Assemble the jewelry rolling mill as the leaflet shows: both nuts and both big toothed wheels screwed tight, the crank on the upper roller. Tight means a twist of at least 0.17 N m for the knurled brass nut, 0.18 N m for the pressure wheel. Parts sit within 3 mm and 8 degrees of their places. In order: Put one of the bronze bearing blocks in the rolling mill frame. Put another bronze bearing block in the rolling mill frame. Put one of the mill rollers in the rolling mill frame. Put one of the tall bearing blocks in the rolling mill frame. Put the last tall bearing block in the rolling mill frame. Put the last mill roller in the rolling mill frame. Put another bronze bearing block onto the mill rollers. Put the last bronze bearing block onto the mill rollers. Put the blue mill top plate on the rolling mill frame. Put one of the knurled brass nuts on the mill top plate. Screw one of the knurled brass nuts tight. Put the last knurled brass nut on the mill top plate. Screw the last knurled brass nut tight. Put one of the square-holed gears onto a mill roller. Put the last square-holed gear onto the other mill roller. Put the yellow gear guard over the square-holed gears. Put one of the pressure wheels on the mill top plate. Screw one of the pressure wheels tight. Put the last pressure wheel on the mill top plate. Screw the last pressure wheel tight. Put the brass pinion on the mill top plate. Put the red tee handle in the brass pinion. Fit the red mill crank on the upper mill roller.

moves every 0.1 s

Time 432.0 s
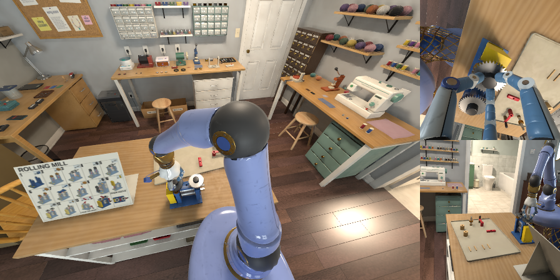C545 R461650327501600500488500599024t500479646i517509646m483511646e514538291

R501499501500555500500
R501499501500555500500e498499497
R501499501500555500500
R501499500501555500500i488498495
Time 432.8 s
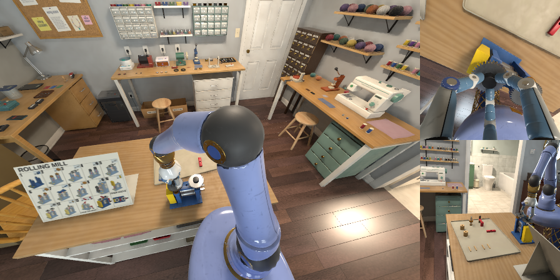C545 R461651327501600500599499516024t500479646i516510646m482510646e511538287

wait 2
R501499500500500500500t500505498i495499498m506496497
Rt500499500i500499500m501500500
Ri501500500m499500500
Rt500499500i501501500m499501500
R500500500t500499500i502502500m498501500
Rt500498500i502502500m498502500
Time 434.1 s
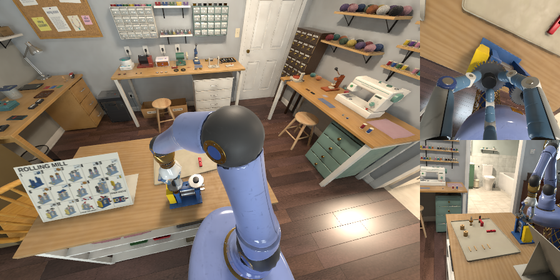C545 R461651327501600500599499516036t500473647i522513646m477513647e511538287

R500499499500465500500m499500500
R500499499500450500500
R500500500500445500500
R500500500500443500500
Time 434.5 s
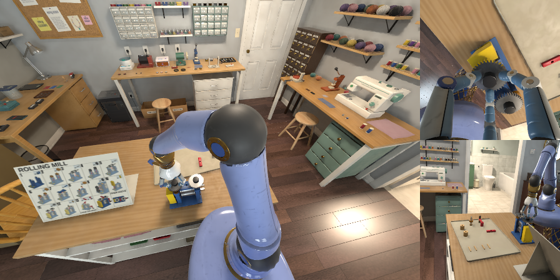C545 R461650327501600500569499573037t500473647i523514647m477513647e512538289

R500500500500444500500
R500500500500444500500
R500500500500444500500
R500500500499445500500
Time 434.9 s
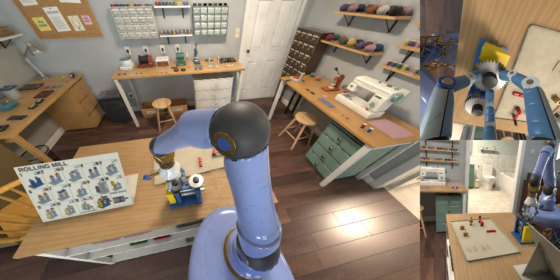C545 R461651327501600501491499600038t500473647i523514647m476513647e514538291

R500500500499444500500
R500499501500443500500e508502510
R501499500500445500500
R501500500500445500500
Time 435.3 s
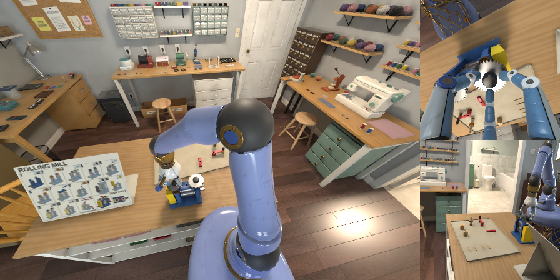C545 R461650327501600500426500567038t500473647i523514647m476513647e517539295

R500500500500444500500
R500500500500444499500
R500500500500445499500
R500500500500444500500
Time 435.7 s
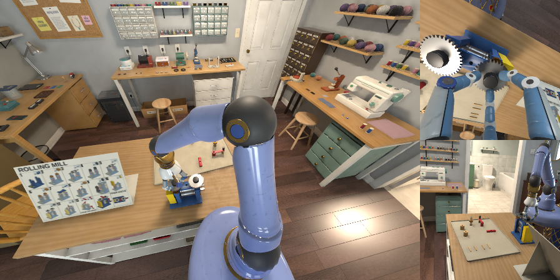C545 R461651327501600500402501480038t500473647i523514647m476513647e520540299

R500500500500443500500
R500500499500444500500
R500500500500444500500
R500500500500445500500e512508518
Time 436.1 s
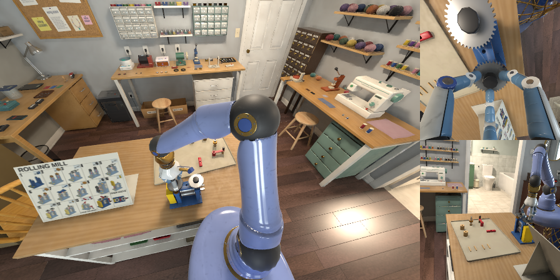C545 R461651327501600501450501413038t500473647i523514647m476513647e524542304

R500500500500444500500
R500500500500444500500
R500500500500445500500
R500500500500445500500
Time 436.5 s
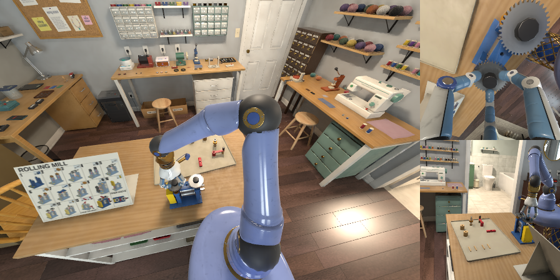C545 R461651327501600501531500405038t500473647i523514647m476513647e529546312

R501500500500444500500
R501500500500444500500
R500500500500444500500
R500500500500457500500
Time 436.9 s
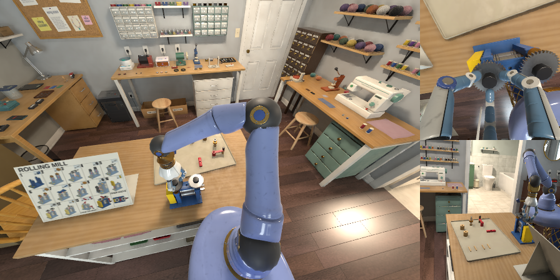C545 R461651327501600501587500451038t500473647i523514647m476513647e534553321

R500500500500479500500
hold
hold
Rt500503500i497498500m503499500
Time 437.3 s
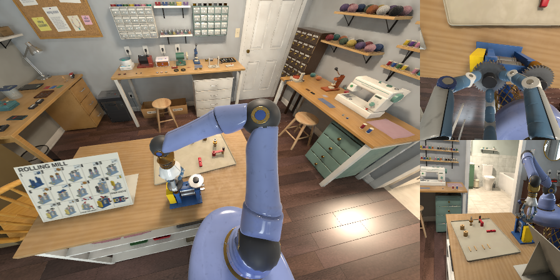C545 R461651327501600501597500478038t500473647i523514647m476513647e535555323

Rt500505500i495497500m505497500
Rt500505500i495497500
R500500500t500505500i495497500m505497500
Rt500505500i495497500m505497500
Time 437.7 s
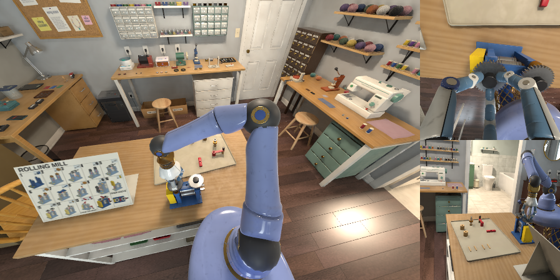C545 R461651327501600501597500477027t500478647i518511647m481511647e535555323

Rt500500499i495497500m501500500
Rt500503499i496497498m505497498
Rt500507497i491495495m509495495
R500501500500503500500t500509497i491495495m510494495
R500500500500523500500t500508497
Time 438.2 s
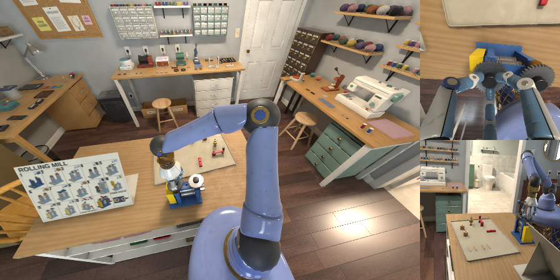C545 R461651327501600501596500472024t500479647i517510647m482511647e535555323

R500500500500544500500
R500500500500555500500i491495495
R500500500500557500500t500508496i489494494m510492494
R500500500500556500500t500509496i488493494m511491494
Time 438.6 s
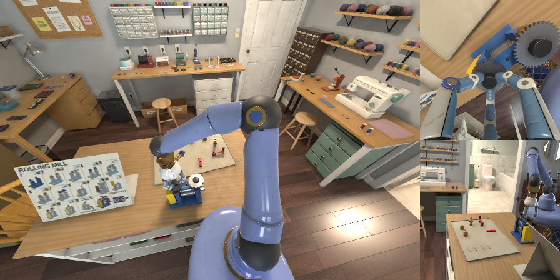C545 R461651327501600500546500411024t500480646i517510647m483511646e530548315

R500500501500556500500t500510496i487493494m512491494
R500499501500555500500
R500499501500555500500
R500500501500556500500i487493493
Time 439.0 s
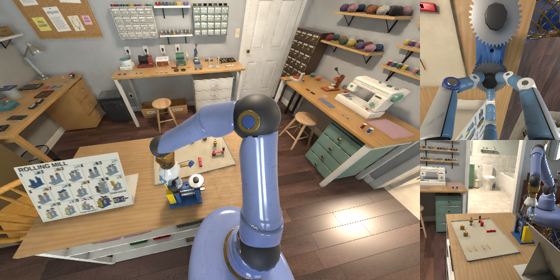C545 R461651327501600500474501403024t500480646i517510647m483511647e525543306

R500500501500556500500
R500500501500556500500t500509496m511489493
R500500501500556500500
R500499501500556500500
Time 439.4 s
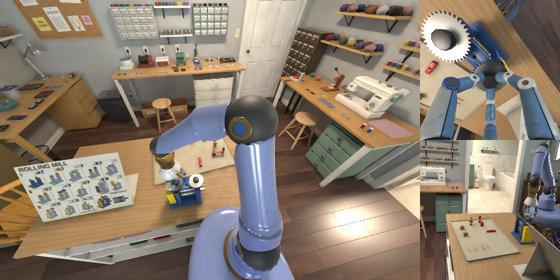C545 R461651327501600500407501464024t500480646i517510647m483511646e521540300

R501499501500556500500
R501500501500556500500
R501500501500556500500
R501499501500556500500e496499494
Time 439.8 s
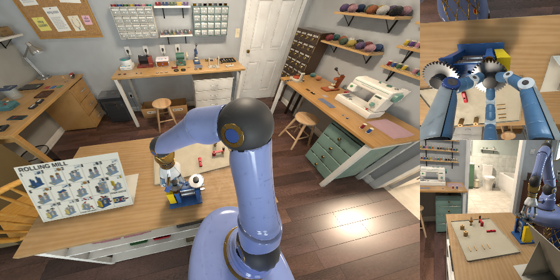C545 R461651327501600500411500546024t500480646i517510647m483511646e517539296

R501499501500556500500i486494493m510489494
R501500500500557500500
R501500500500556500500
R501499500500556500500
